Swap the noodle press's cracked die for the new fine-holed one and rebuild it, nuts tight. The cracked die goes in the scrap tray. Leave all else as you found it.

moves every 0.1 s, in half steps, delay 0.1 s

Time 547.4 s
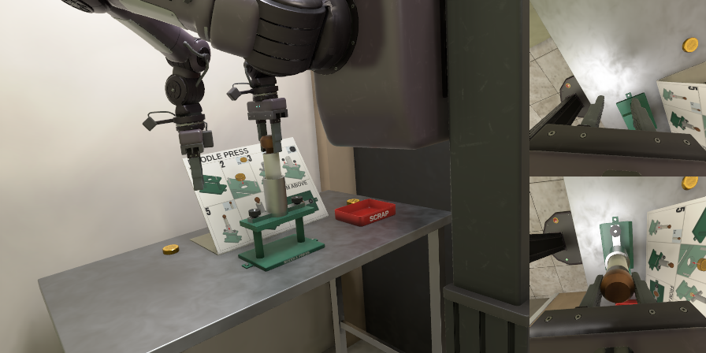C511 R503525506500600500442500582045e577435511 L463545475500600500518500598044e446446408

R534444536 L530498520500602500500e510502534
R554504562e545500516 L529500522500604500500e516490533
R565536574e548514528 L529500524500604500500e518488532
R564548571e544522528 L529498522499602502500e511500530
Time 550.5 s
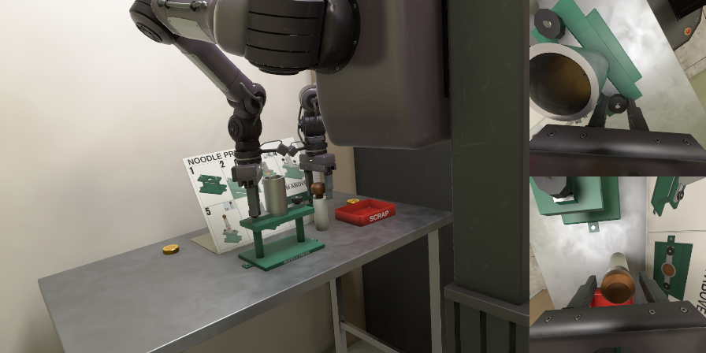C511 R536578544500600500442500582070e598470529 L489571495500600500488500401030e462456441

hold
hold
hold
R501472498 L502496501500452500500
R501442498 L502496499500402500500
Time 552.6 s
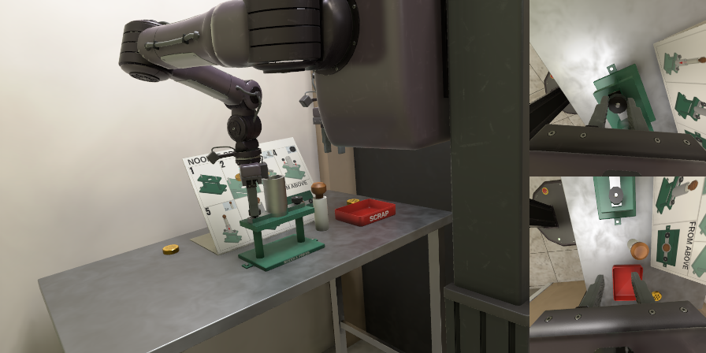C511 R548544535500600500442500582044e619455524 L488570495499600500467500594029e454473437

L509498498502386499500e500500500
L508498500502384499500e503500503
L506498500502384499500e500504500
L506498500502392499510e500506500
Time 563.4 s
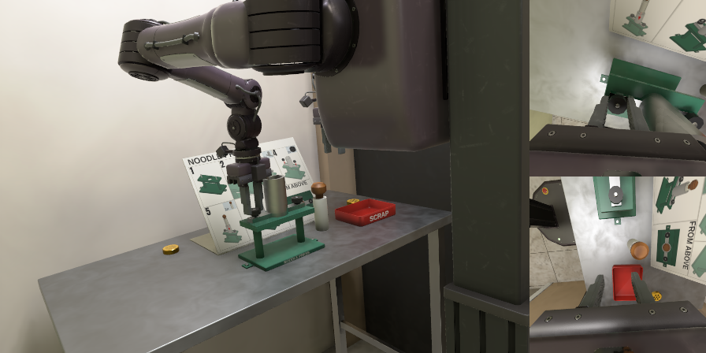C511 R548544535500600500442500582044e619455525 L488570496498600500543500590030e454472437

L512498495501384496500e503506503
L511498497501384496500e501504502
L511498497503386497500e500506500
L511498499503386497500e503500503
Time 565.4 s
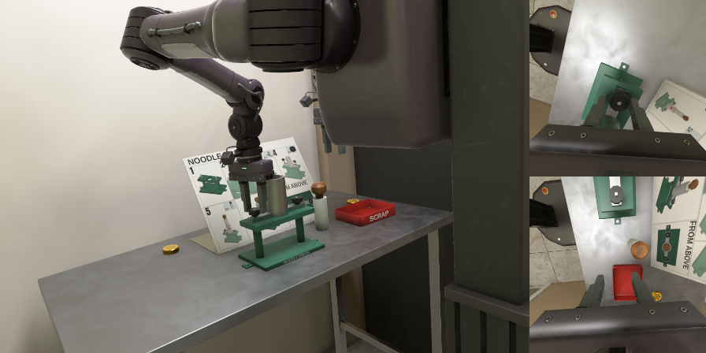C511 R548544535500600500442500582044e619455525 L489570496500600500435500576039e457465439

L499498496502616501500
L499500498502616501500e518468509
L499498498500616500500
L501498498499614502500e512488508
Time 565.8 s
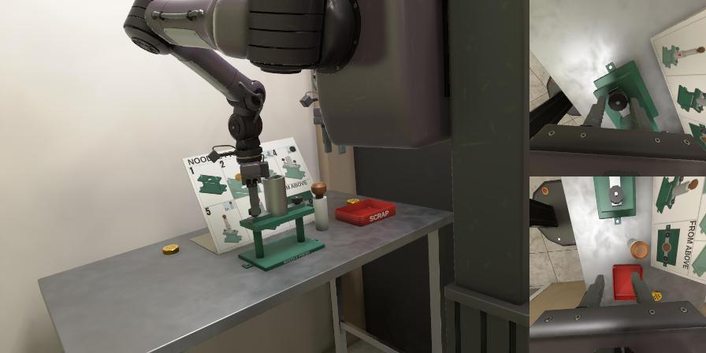C511 R548544535500600500442500582044e619455524 L489570496500600500519500598039e461457440

L501498498500614500500e503500503
L499500496500614500500e503498503
L499498496500616500500e501500502
L501498496500616500500e499506502
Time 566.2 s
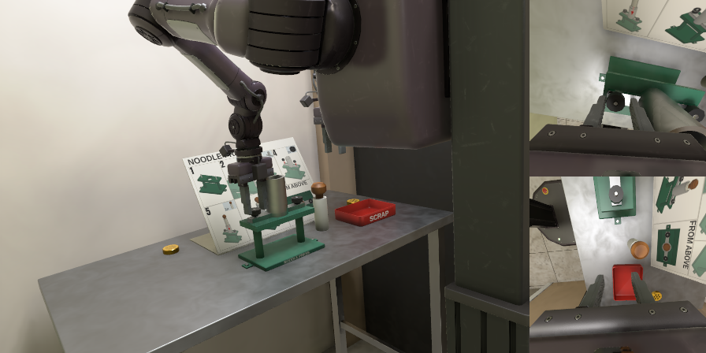C511 R548544535500600500442500582044e619455524 L489570496500600500588500548039e461457440

L499500498500616500500e501504502
L499500498500616500500e501502502
L501498498500616500500e499504502
L501498496500614500500e499506502
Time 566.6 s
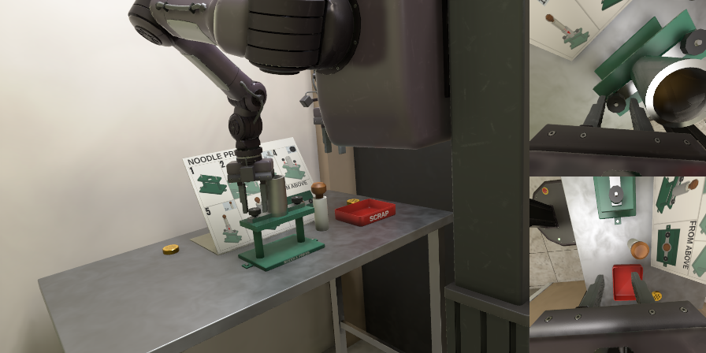C511 R548544535500600500442500582044e619455524 L489570496500600500592500461039e461457440

L499500496500614500500e501502502
L499498498500616500500e501504502
L501498498500616500500e501504502
L499500496500606500476e501502502
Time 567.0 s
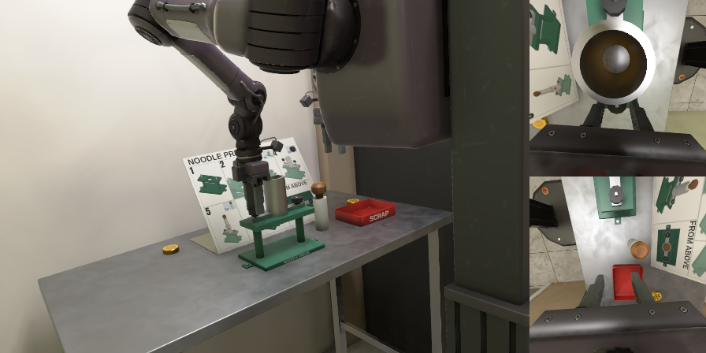C511 R548544535500600500442500582044e619455524 L489570496500600500528500404039e461457440

L499498496500566500500
L501498498500522500500
hold
hold
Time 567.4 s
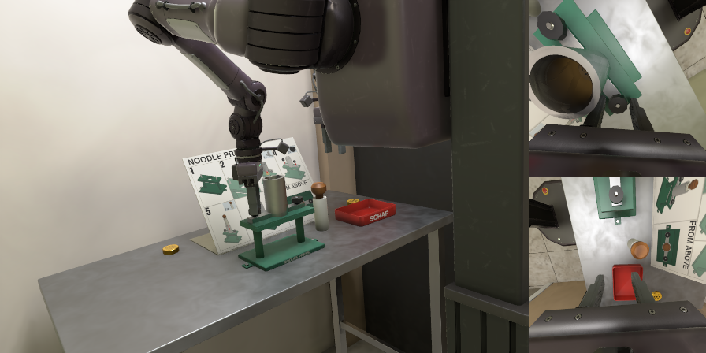C511 R548544535500600500442500582044e619455525 L489570496500600500488500401033e462457441

hold
hold
hold
L501498498502452501500
L501498498502402501500
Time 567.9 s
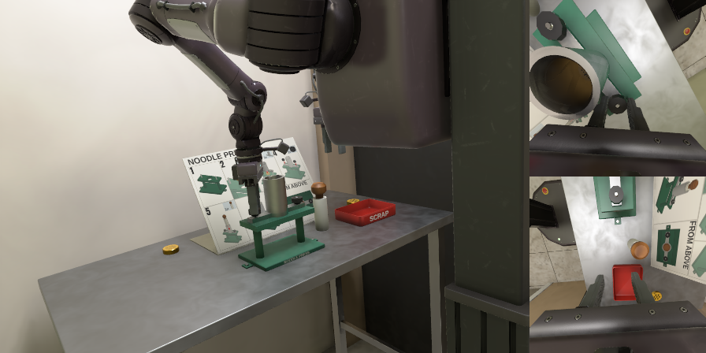C511 R548544535500600500442500582044e619455525 L489570495499600500493500400031e461458440

L501498498502386499500
L501498496502384499500
L501496496502384501500
L502496494502384501500
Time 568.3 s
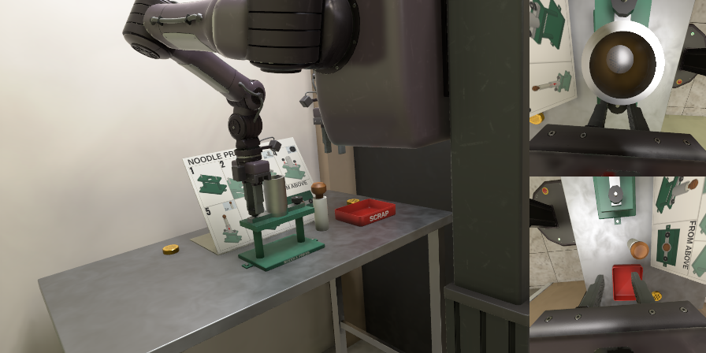C511 R548544535500600500442500582044e619455524 L489570496500600500579500439031e457465438

L502496494502384501500
L504496493500384500500
L504494493500384500500e496526499
L506494493500386500500e501504502
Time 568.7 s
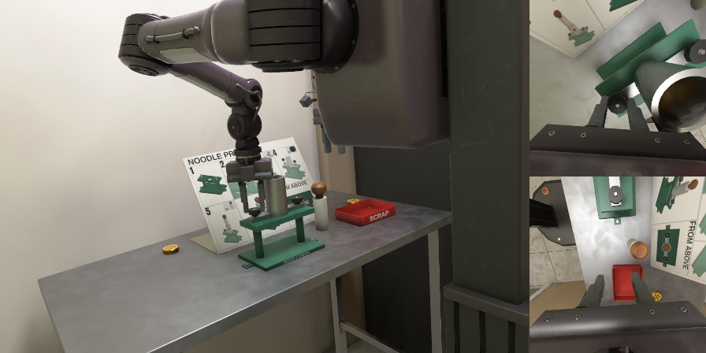C511 R548544535500600500442500582044e619455524 L488570496500600500599500513031e454472437

L506494491500386500500e501502502
L508494492501386498500e503498503
L508492494499384498500e505500505
L510492494501384498500e505502505
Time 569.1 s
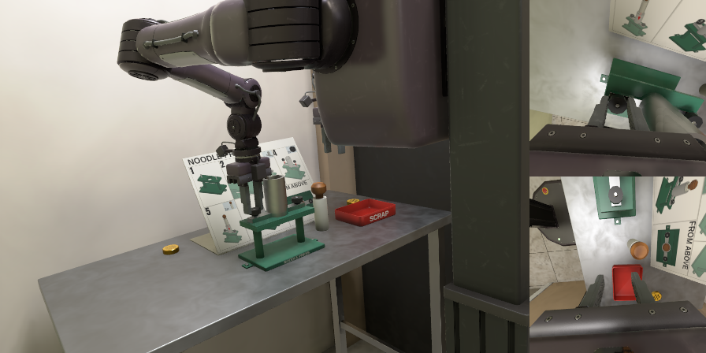C511 R548544535500600500442500582044e619455524 L488570496499600500552500585031e454472437

L512492495501386498500e501498502
L511492497501386496500e503496503
L511492497501386496500e500498500
L511492499502386499500e501502502
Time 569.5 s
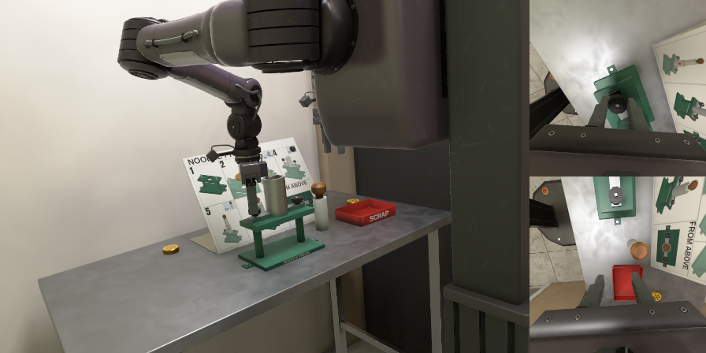C511 R548544535500600500442500582044e619455524 L488569495499600500466500594031e454471437

L510492501502386499500e501502502
L510492501502386499500e501502502
L510492503502384499500e503494503
L508496502502392499500e503498503
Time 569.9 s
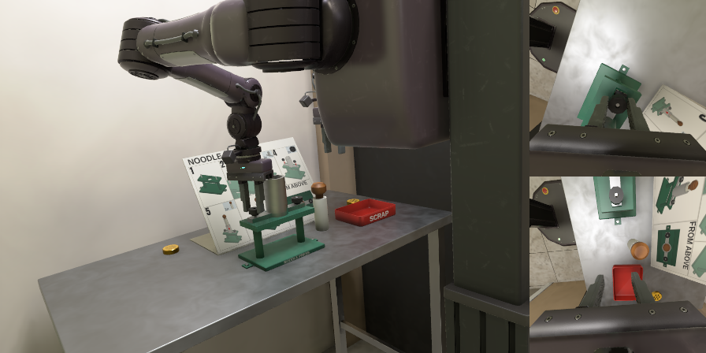C511 R548544535500600500442500582044e619455524 L488569495499600500406499533031e454471437

L506498502502436499500
L506498502502480499500
hold
hold
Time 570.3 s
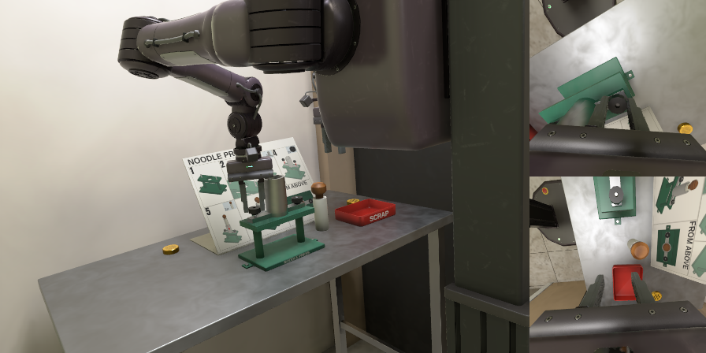C511 R548544535500600500442500582044e619455524 L489569495499600500400499493031e454472436

R481500485500522500500e472490503 L506470502e502480501
R456500472500548500500e447480504 L501446498501506498500e502452492
R436500460500566500500e430486506 L480446476501532498500e487446470
R426502451500578500500e420502505 L453466446500560500500e470460448
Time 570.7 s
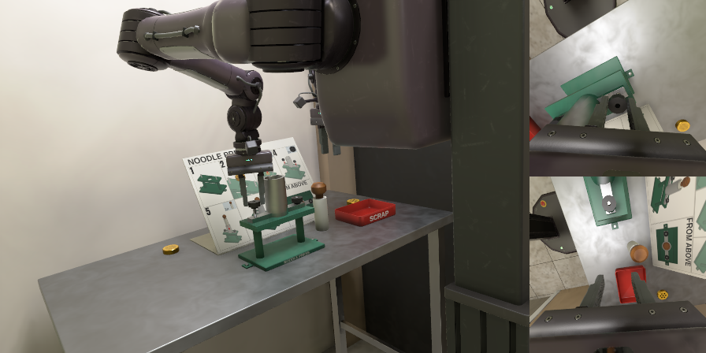C511 R542545531500600500464500593044e610452525 L488562495500600500400500499031e453463433

R417502447500584500500e413496499 L440494432500578500500e465476437
R419508447500582500500e412496495 L436522429500584500500e465498437
R431530455500566500500 L448552440500574500500e473518455
R447554465500548500500 L464576455500562500500
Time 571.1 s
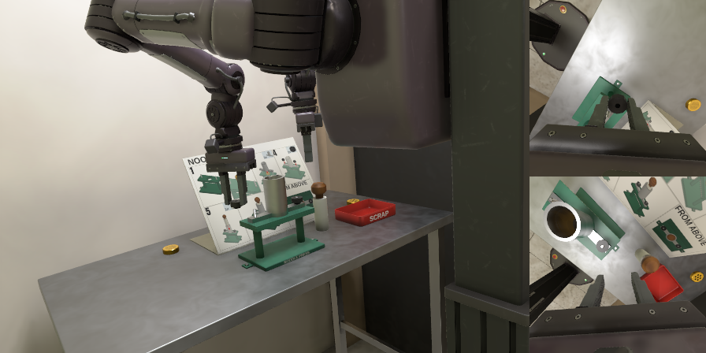C511 R524547520500600500524500597044e592453525 L475563481500600501416500554031e445462420

R468568479499526502500 L478588473499550502500
R486572490499508502500 L490594485499538502500
R497564495 L496594491499524502500e497566512
R499550496 L498588493502514501500e500576508
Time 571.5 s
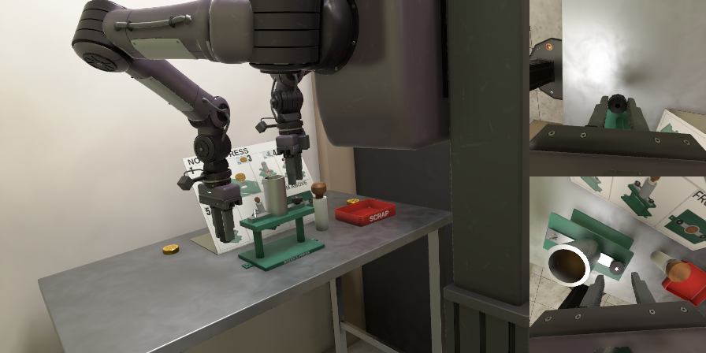C511 R517562516501600500540500592044e584462525 L470584475500600500439500579031e444473420

R501540498 L500572494502506501500
R503532497 L501552496
R502514499 L502534501
R504504499500500500471 L502524501500500500519e506526508
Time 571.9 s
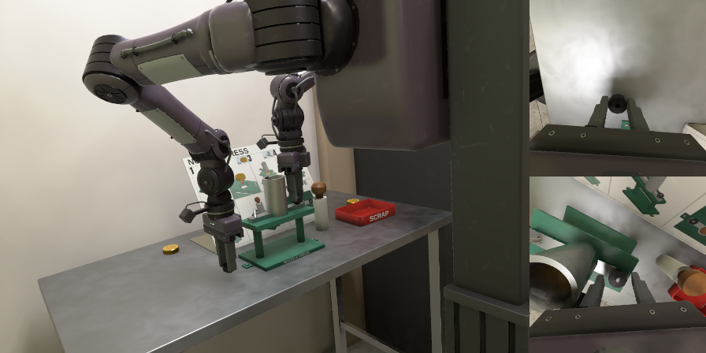C511 R517570516500600500539500592044e582467526 L470599474500600500443500582031e445483422

L502510499e503518503
L501502498e501508498
hold
hold
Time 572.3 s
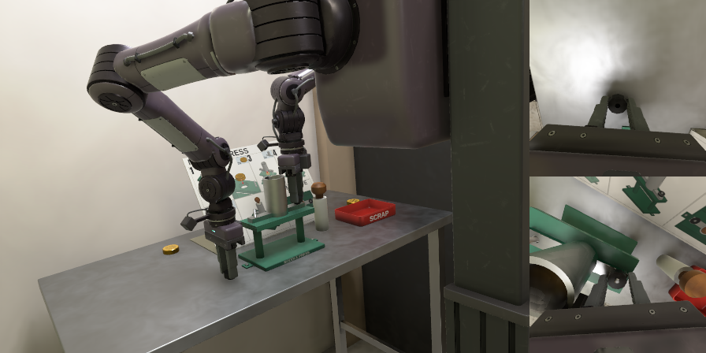C511 R517571516500600500539500592031e582467526 L470601474500600500443500582049e445485422

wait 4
L502498499
R502498501
hold
hold
R502498501502452501500 L502468501
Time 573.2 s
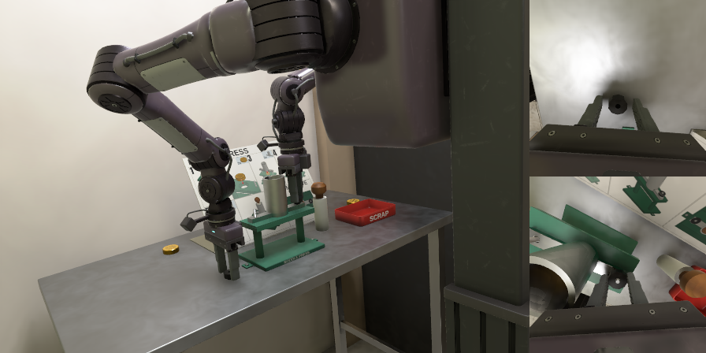C511 R517571516500600500539500592031e582467526 L470601474500600500443500582050e445485422

R502498501502402501500 L502436501
R502498499500386500500 L501412498
R502498499500384500500e486472490 L499400496500500500532e493444479
R502498499499384502500 L495392497
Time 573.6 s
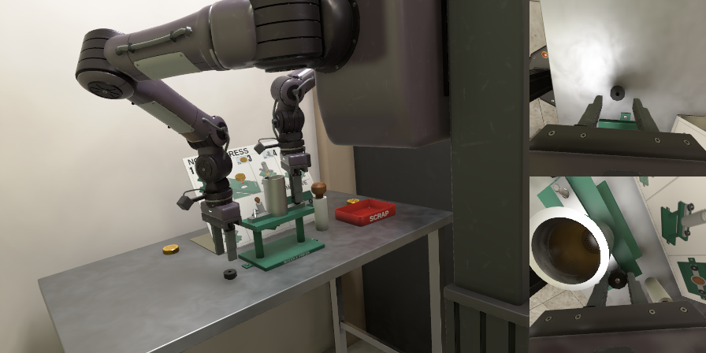C511 R517571516500600500460500592031e580462524 L470583475500600501443499582050e442475417

R502498499500384500500e491486494 L491392495
R502498499500384500500e493496496 L483394495
R502498499500384500500e498500499 L477398494
R502498499500384500500e498502499 L475404493e504446476
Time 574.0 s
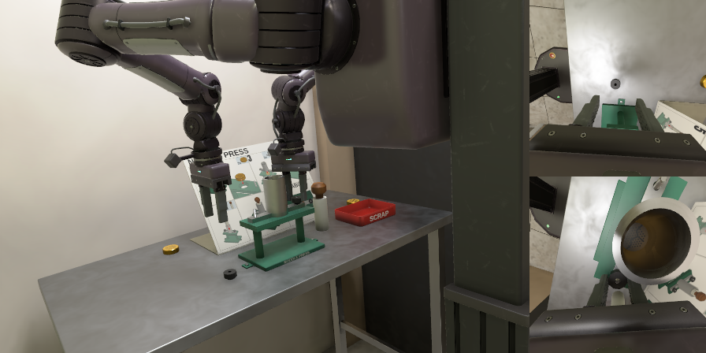C511 R517571516500600500404500527031e579459523 L465559474500600501442499582074e441463409

R502498499500384500500e498502499 L477414492e509442482
R502498499500384500500e498502499 L483436493e508460488
R502498499500384500500e498502499 L489458495e508472494
R502498499500384500500 L494478498
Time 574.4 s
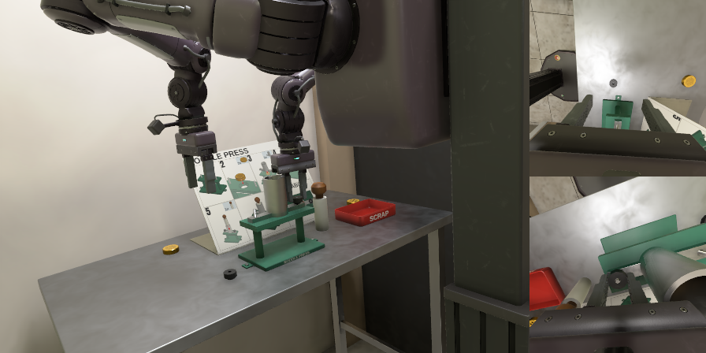C511 R517571516500600500419500441031e579459523 L461545472500600501442499582082e442453404

R504498499500386500500e498500499 L500492500
R504498499500384500500e501508502
R504498499500384500500e498502499
R504498499500386500500e498500499
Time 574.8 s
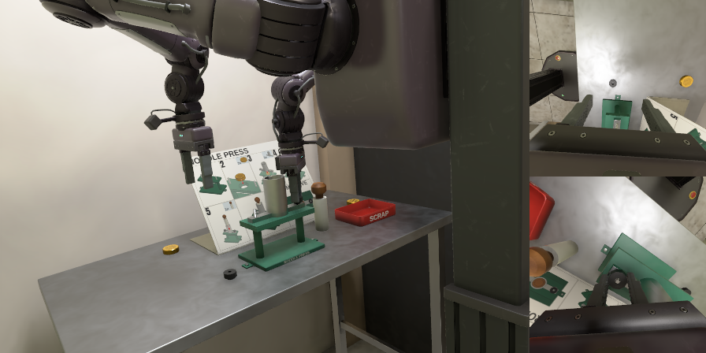C511 R517571516500600500495500400031e579459523 L461544472500600501442500582082e443453403

R504498499500386500500e496500499
R504498499500384500500e496502499
R504498499500384500500e499506502
R504498499500384500500
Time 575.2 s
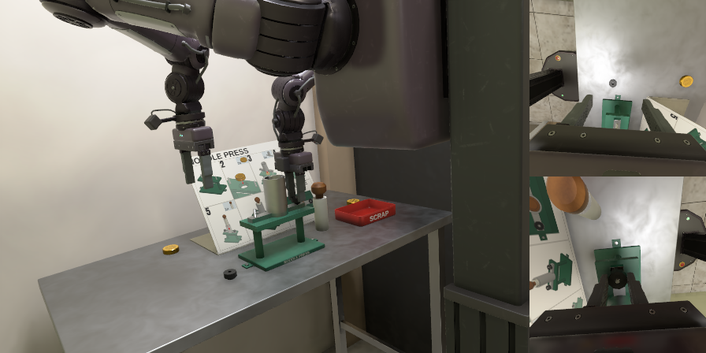C511 R517570516500600500574500433031e579459523 L461544472500600501443499582082e443453404

R504498499500392500510e489488493
R504498501500434500508
R504498501500478500500
hold
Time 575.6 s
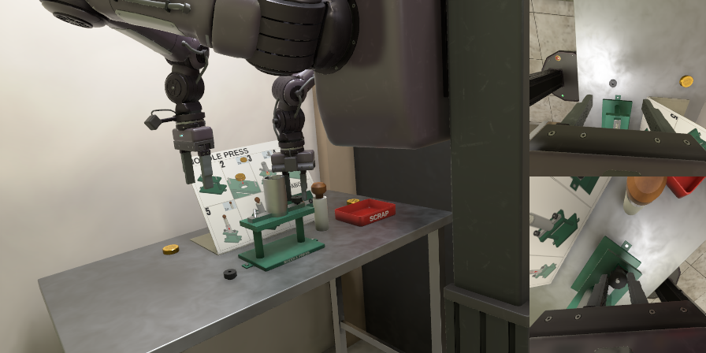C511 R517570516500600500598500478038e578457522 L461544472500600501443499582082e443453404

R502498499
hold
R502498499500508500500
R502498499500550500500
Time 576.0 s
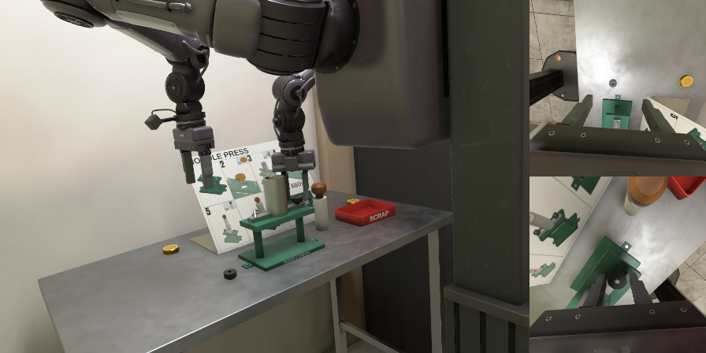C511 R517570516500600500597500476039e578457522 L461544473500600501443499582082e443453404

R502500499500594500500
R502500499500612500500
R502498501500614500500
R502498499500614500500
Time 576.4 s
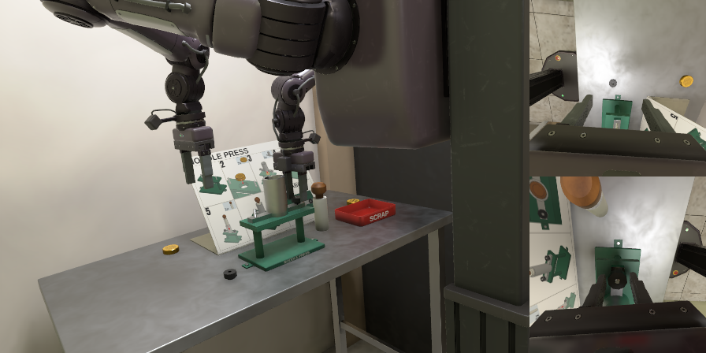C511 R517570516500600500541500409039e581464525 L461544473500600501443499582082e443453404

R502500499500616500500e505524505
R502500499502616501500
R502498499502616501500
R502498501500616500500
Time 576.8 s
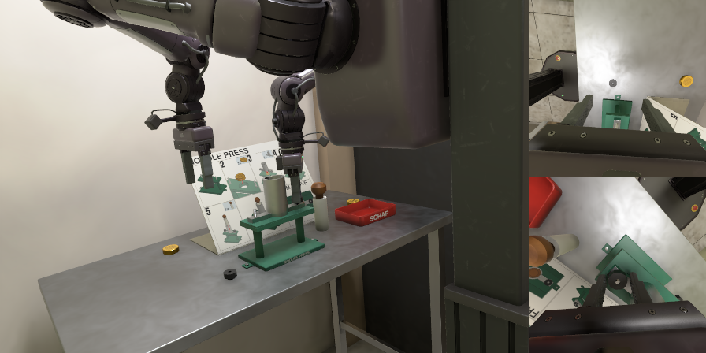C511 R517570516500600500465500406039e583469526 L461544472500600501443499582082e443453404

R502500499500614500500
R502500499500614500500e501512502
R502498499500616500500e496502499
R501498498500616500500e496498499
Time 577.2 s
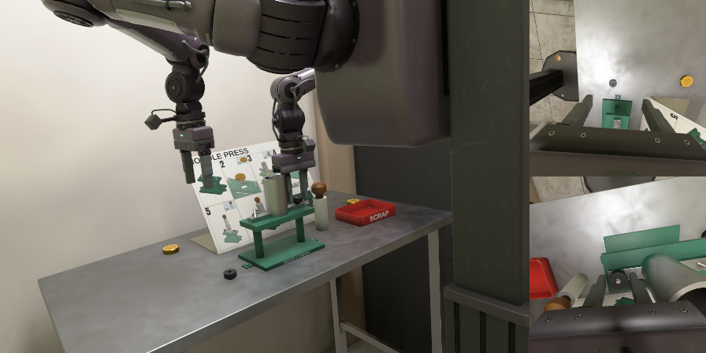C511 R517570516500600500405500468039e584473527 L461544473500600501443499582082e442452404

R501498498500616500500e496502499
R502498499502616501500e496498499
R502500499500616500500e496502499
R502498499500616500500e496504499
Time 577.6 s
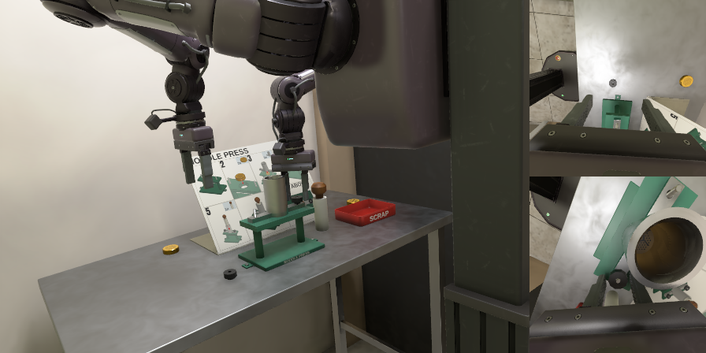C511 R517570516500600500416500554039e584473527 L461544473500600501443499582082e443453404

R502498499500614500500e496504499
R502498499500614500500e496502499
R502500499500616500500e496504499
R502500499500616500500e496504499
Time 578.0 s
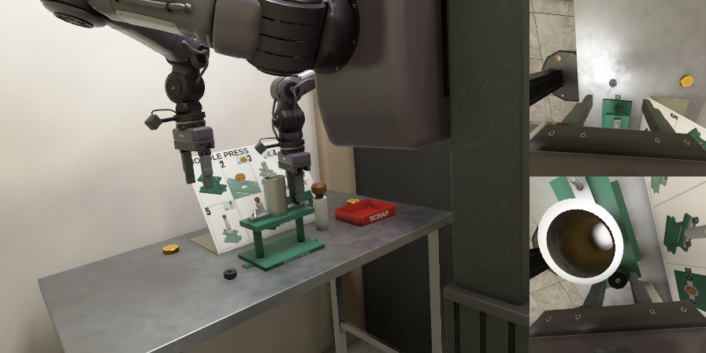C511 R517570516500600500489500599039e584473527 L461544473500600501443499582082e443453404

R502498499500608500476e496498499
R502498501500566500500
R502498499500522500500
hold
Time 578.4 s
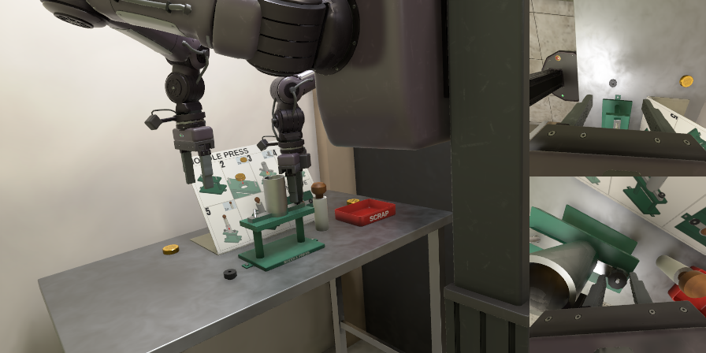C511 R517570516500600500540500592039e584473527 L461544473500600501443499582082e443453404

hold
hold
hold
hold
R502498499500450500500
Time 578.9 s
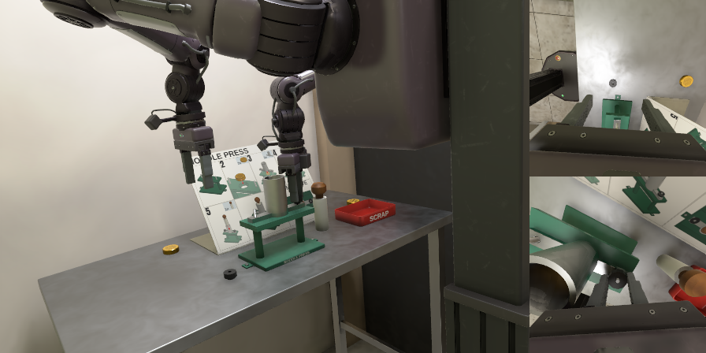C511 R517570516500600500540500592031e584473527 L461544473500600501443499582082e443453404

R502498499500402500500e487474494
R502498499500386500500
R502498499500384500500
R502498499500384500500e488474492
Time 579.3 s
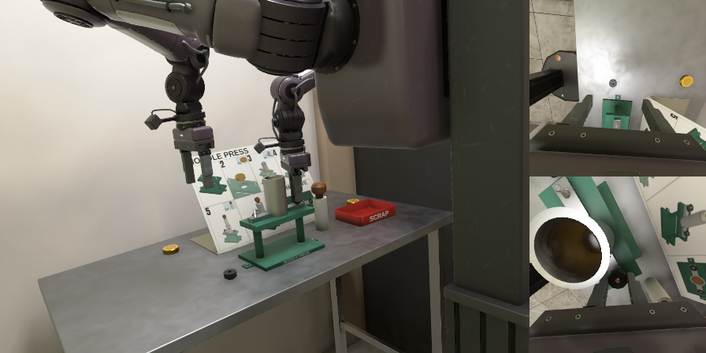C511 R517570516500600500460500592031e583468526 L461544473500600501442499582082e443453404

R502498499500384500500
R502498499500386500500e484472490
R502498499500384500500
R502498499500384500500
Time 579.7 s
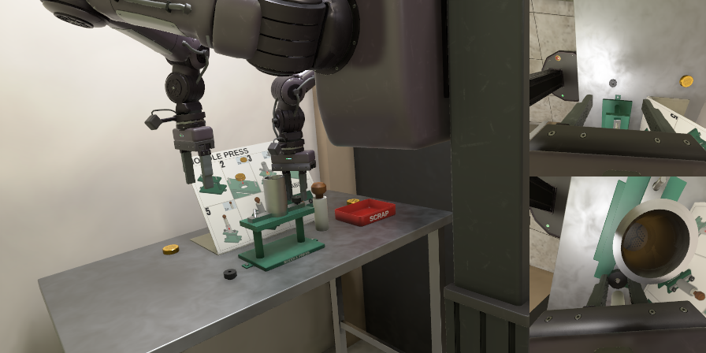C511 R517570516500600500404500526031e580461524 L461544473500600501443499582082e443453404

R502498499500386500500e489488493
R502498499500384500500e493496496
R502498499500384500500e496500499
R504498499500386500500e499506502
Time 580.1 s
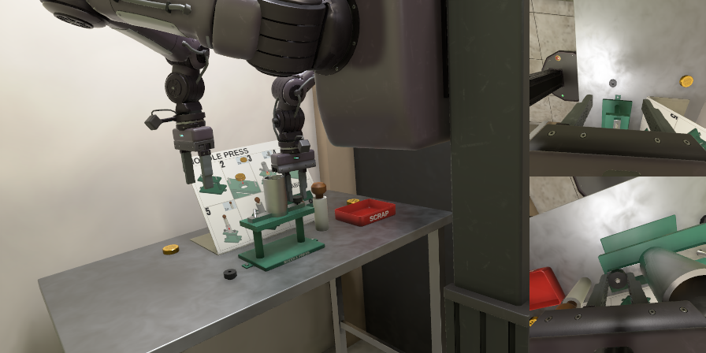C511 R517570516500600500419500442031e579459523 L461544473500600501443499582082e443453404

R504498499500384500500
R504498499500384500500e496500499
R504498499500384500500e498508501
R504498499500386500500e494502498
